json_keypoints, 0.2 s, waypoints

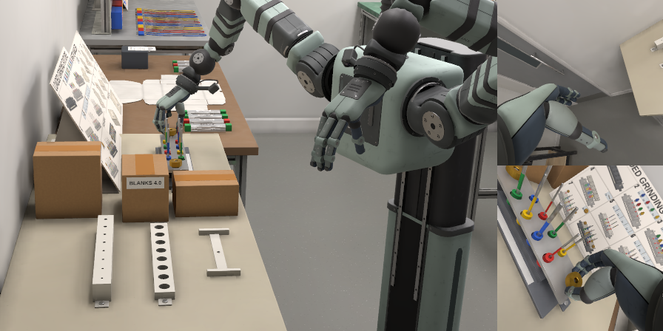R 269 -611 68, 0 1 -100, 100 -7 0, 23, tips 11 19 105, 20 54 105, 5 55 105, -9 36 48. L 470 380 331, 0 0 -100, -97 -23 1, 81, tips 13 10 103, 18 -89 104, 3 -89 105, -11 -90 102. Base. Camera 1200 1310 718, -49 -80 -33, -86 51 4
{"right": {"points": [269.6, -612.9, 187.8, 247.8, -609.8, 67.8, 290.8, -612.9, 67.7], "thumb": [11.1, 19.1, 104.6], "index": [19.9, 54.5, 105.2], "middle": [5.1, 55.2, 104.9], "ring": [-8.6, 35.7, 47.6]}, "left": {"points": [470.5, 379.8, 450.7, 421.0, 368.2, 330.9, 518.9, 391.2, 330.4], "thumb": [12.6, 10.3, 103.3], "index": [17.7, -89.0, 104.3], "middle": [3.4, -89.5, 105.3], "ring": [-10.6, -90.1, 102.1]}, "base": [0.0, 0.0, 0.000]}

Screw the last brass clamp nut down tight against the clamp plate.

{"right": {"points": [269.3, -611.6, 187.0, 256.8, -603.1, 67.1, 280.8, -617.9, 66.9], "thumb": [14.9, 32.8, 101.6], "index": [18.9, 51.0, 104.1], "middle": [5.0, 50.8, 103.3], "ring": [-8.6, 36.5, 46.8]}, "left": {"points": [470.2, 380.2, 450.8, 420.7, 368.5, 331.0, 518.6, 391.4, 330.6]}}
